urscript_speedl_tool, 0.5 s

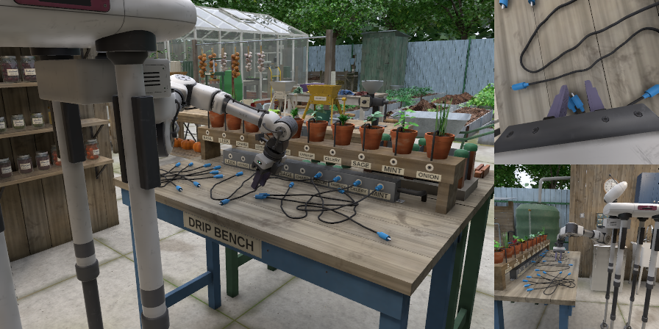R 33 394 1221, -35 88 32, 66 -1 75, 31. Base. Camera 438, 0 26 97, 100 1 0

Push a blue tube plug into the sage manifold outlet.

speedl(in_tool([-0.005, -0.011, 0.057, 0.01, -0.01, -0.03]), a=5)
rq_move(182)
set_base([0.000, 0.000, 0.000])
